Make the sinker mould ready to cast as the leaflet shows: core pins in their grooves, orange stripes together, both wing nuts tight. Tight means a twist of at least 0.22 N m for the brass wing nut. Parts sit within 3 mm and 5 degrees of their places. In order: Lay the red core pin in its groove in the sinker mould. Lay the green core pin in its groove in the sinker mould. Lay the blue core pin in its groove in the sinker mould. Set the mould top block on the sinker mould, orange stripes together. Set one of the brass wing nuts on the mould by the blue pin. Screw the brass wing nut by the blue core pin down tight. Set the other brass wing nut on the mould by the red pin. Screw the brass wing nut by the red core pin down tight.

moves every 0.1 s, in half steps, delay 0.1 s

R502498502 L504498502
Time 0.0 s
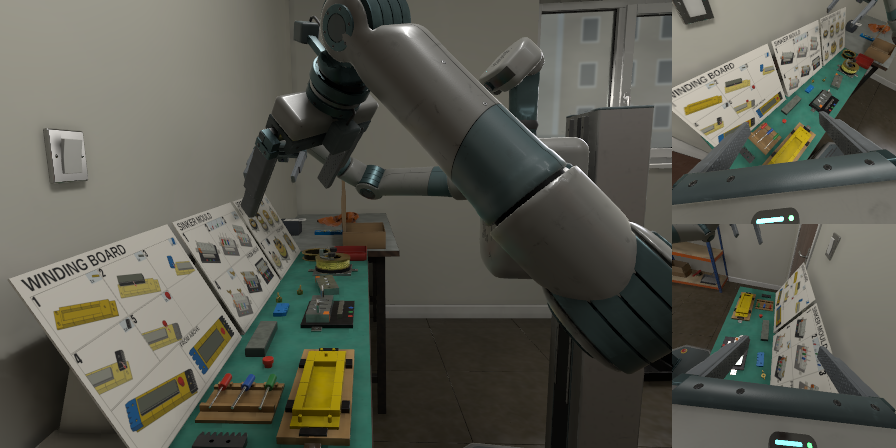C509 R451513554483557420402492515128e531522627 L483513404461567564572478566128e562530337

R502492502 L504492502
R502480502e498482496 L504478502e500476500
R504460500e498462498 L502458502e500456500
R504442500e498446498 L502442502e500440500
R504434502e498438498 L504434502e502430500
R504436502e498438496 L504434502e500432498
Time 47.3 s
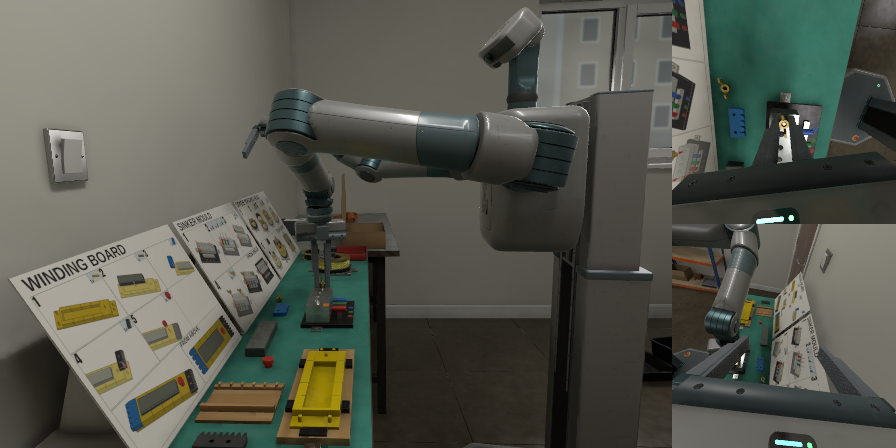C509 R451498555483557420402492515128e531507627 L488585526500600500599500514017e484484448

L502502498500606500500
L502502498500620500500e498514500
L502502498500624500500
L502502498500620500500
L502502498500588500500
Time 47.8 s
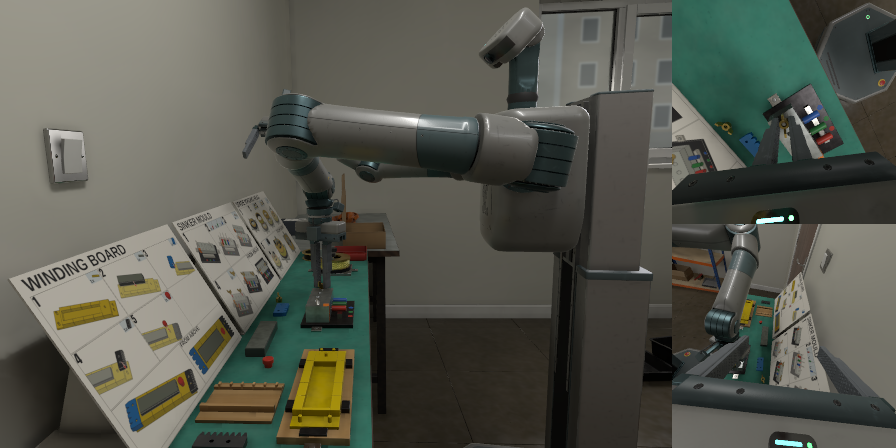C509 R451498555483557420402492515128e531507627 L488585526500600499580500440017e484486448

hold
hold
hold
hold
hold
L502502498502500500530
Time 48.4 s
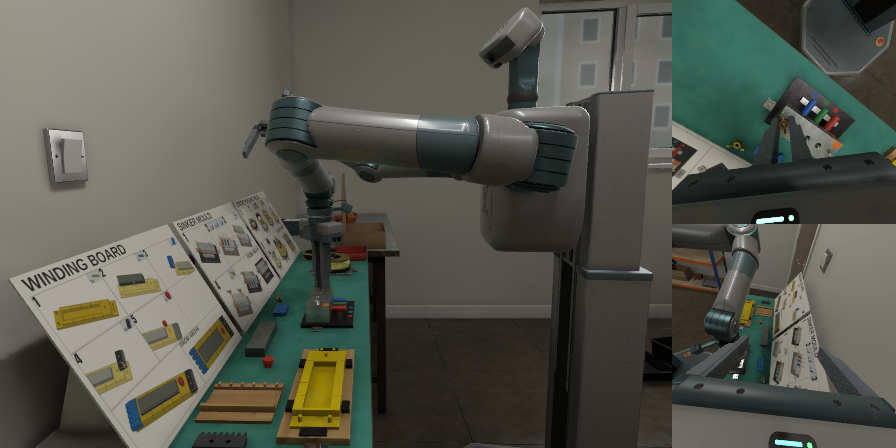C509 R451498555483557420402492515128e531507627 L488585526500600499565500424017e484487447

hold
hold
hold
L494496498
L476494496
L462494492500498500500
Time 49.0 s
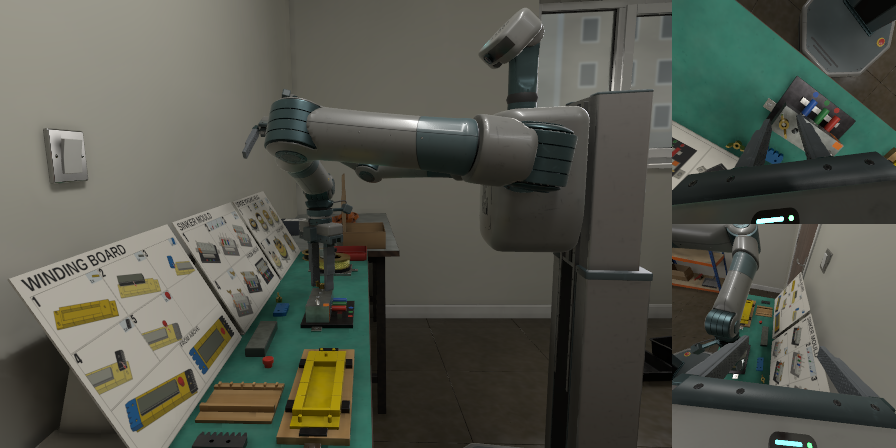C509 R451498555483557420402492515128e531507627 L487586526500600500565500424047e484487447

L454496490500492500500
L456498498500486500500
L456498510500482500500
L466498524500482500500
L478498534500482502500
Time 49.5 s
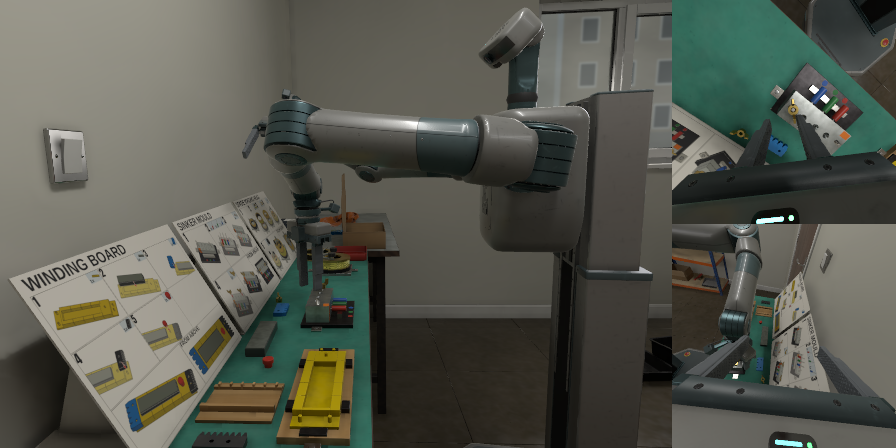C509 R451498555483557420402492515128e531507627 L479586526500600500571499429048e483489447

L498498542500482502500
L521498550500482502500e507498554
L538498548500482500500
L544496538502482500500
L546498516502482500500
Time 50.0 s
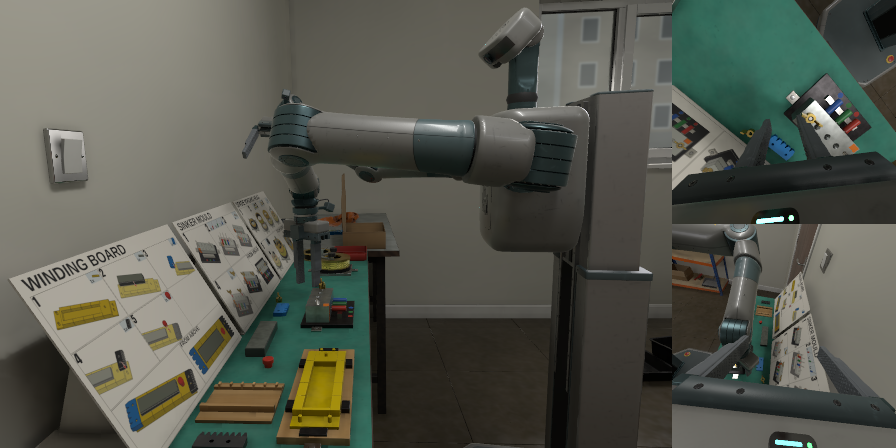C509 R451498555483557420402492515128e531507627 L480586535500600499579500438047e485488457

L544498490502482500500
L540498472500482500500
L528498460500480500500
L511498448500480500500
L487498434500480500500
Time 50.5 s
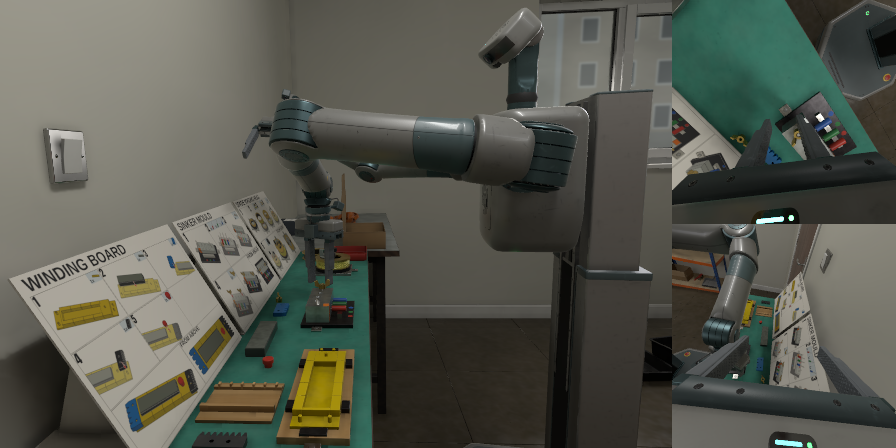C509 R451498555483557420402492515128e531507627 L487585533499600500586500449047e484486453

L471498432500482500500
L461498442500482500500
L458498462500482500500
L454498488500482500500
L458498508500482500500
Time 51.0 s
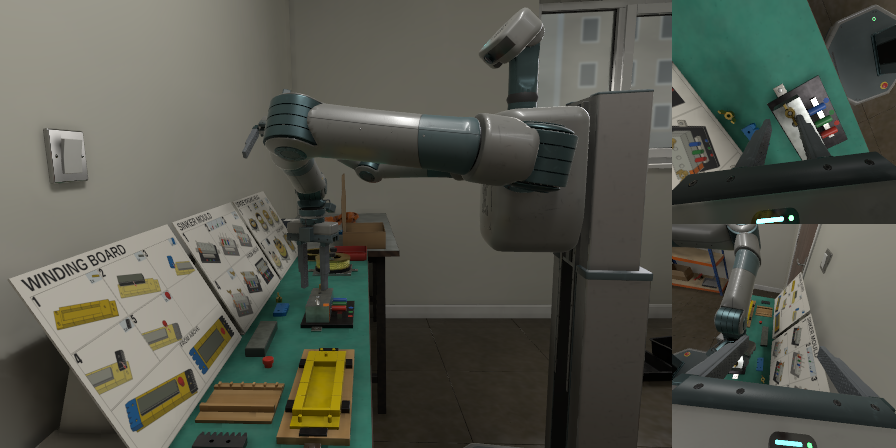C509 R451498555483557420402492515128e531507627 L481585523500600500592500461048e484486443

L464498522500482500500
L480498536500482500500
L499498554500482500500e505502560
L515498558500482502500e507498564
L527498552500482502500e507496556
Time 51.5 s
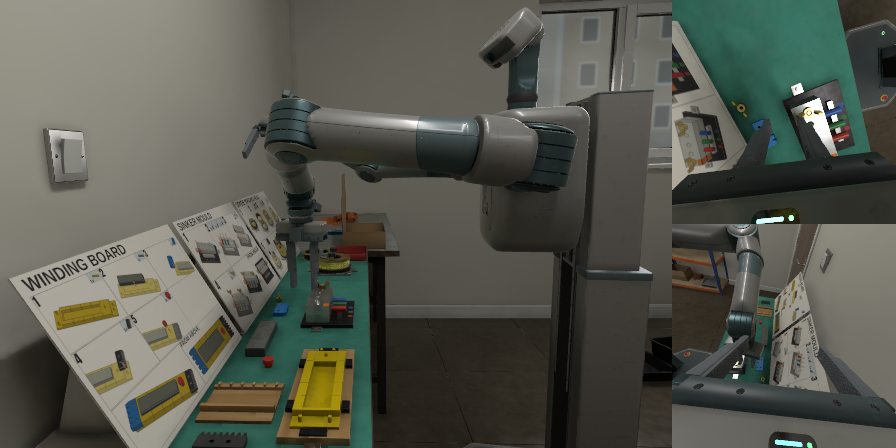C509 R451499555483558420402492515128e531507627 L476585529500600500596500473047e484487451

L536498532500482502500e504498534
L544498508500482500500
L546498488500482500500
L540498474502482500500
L530498456502480500500
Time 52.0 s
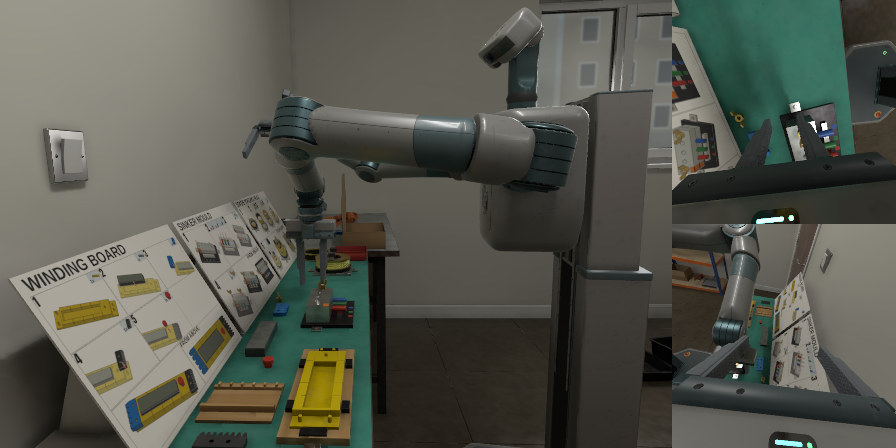C509 R451498555483557420402492515128e531507627 L483585533499600499599500486047e485485454

L515498436500482500500
L501498426500482498500
L489498432500482498500
L475498448500482498500
L462498468500482500500
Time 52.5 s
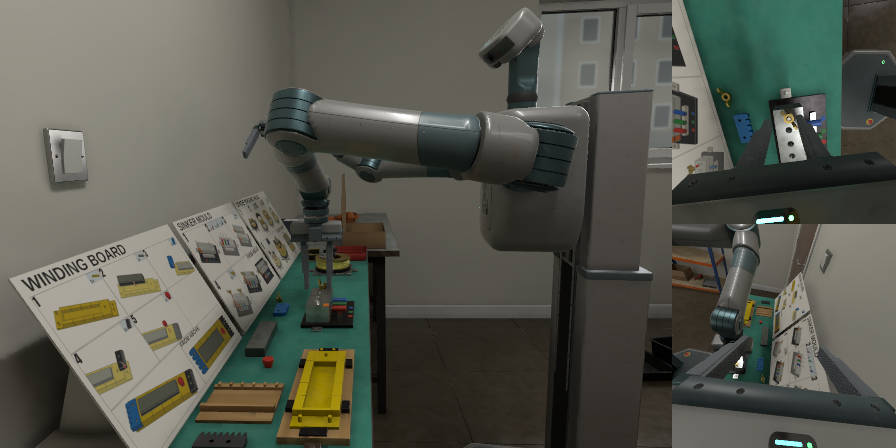C509 R451498555483557420402492515128e531507627 L484585522500600501600500499047e484484442

L458498488498482500500
L458498504498482500500
L466498526500482500500
L476498548500482500500
L491500558500480502500
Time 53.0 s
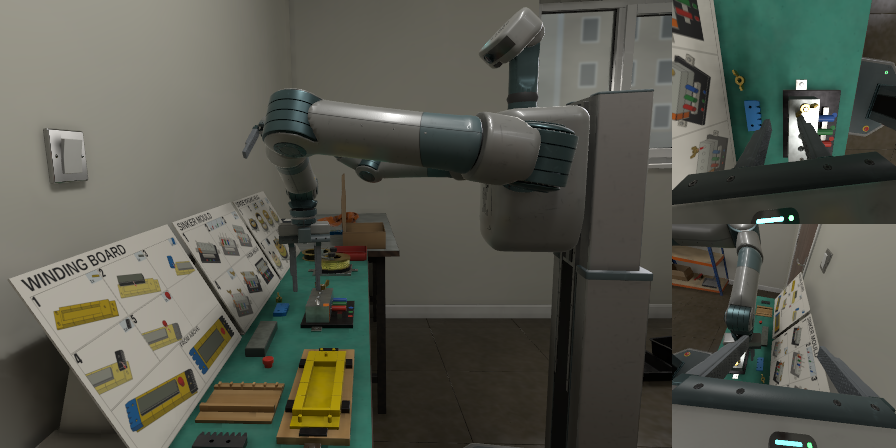C509 R451498555483557420402492515128e531507627 L477585521500600500599500511047e484485444

L505498556500480502500e505500560
L520498544500480502500e504498546
L536496526500482502500e504492530
L546498508502482500500e502494512
L546498492502482500500
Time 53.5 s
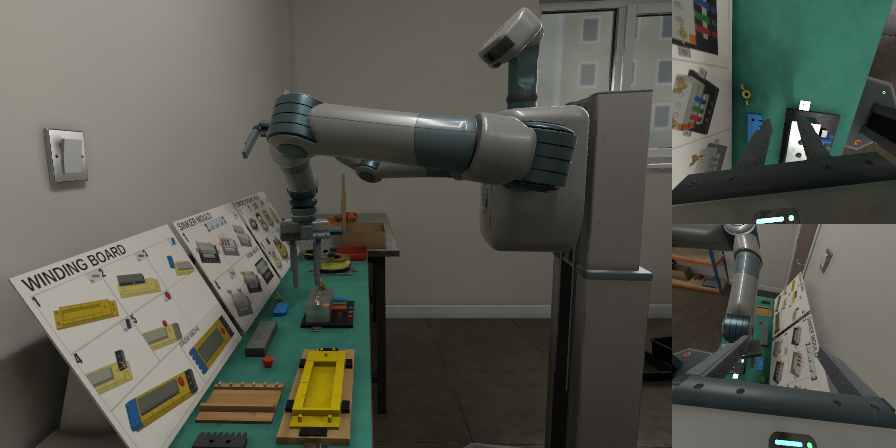C509 R451498555483557420402492515128e531507627 L479585531500600499597501525047e485484453

L544498470502482500500
L539498446500482500500
L529498432500482500500
L517498432500482498500
L497498442500482498500
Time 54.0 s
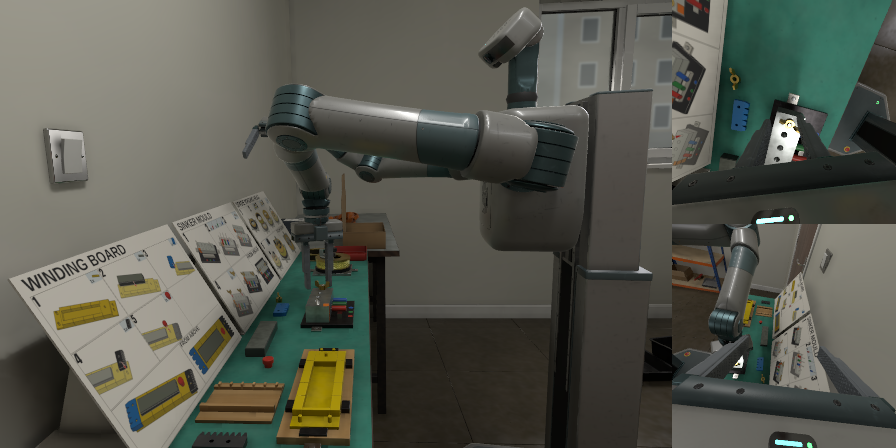C509 R451498555483557420402492515128e531507627 L486585523499600500593501537047e484481445

L478498456500482498500
L464500472498482500500
L460500486498482500500
L458500508500482500500
L458498534500482500500
